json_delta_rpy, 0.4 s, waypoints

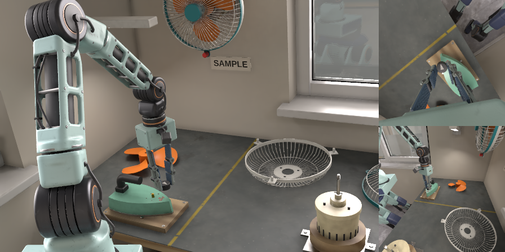R 442 -81 121, 0 0 -100, -73 68 0, 31. Camera -665 -384 793, 90 17 -41, 13 -98 -11

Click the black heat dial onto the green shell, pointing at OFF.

{"arm": {"position": {"x": 3.1, "y": 39.7, "z": -10.8}, "rotation": {"roll": 0.3, "pitch": -0.3, "yaw": 21.4}, "grip": 0.16}}
